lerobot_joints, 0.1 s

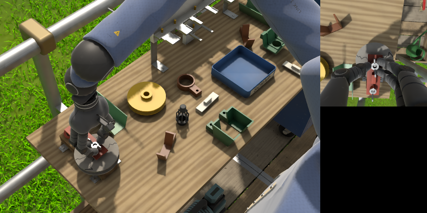R joints 124 1 -105 107 -65 28 103, 586 211 111, 0 1 -100, -7 100 1, 12, tips 0 -18 176, 15 17 178, -15 16 178. Torso joints 443. Camera 2 493 1066, 46 -41 -79, -67 -75 0
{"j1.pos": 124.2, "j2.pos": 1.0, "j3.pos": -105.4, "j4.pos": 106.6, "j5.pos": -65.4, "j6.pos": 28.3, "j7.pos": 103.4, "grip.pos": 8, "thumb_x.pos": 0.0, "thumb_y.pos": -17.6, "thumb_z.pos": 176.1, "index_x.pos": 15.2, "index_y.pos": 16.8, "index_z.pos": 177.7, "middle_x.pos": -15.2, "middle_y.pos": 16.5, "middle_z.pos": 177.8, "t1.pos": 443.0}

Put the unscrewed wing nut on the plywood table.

{"j1.pos": 125.4, "j2.pos": 1.2, "j3.pos": -105.1, "j4.pos": 106.5, "j5.pos": -65.4, "j6.pos": 29.6, "j7.pos": 103.4, "grip.pos": 0, "thumb_x.pos": 0.0, "thumb_y.pos": -12.9, "thumb_z.pos": 174.5, "index_x.pos": 15.2, "index_y.pos": 11.8, "index_z.pos": 175.7, "middle_x.pos": -15.2, "middle_y.pos": 12.4, "middle_z.pos": 176.5, "t1.pos": 443.7}
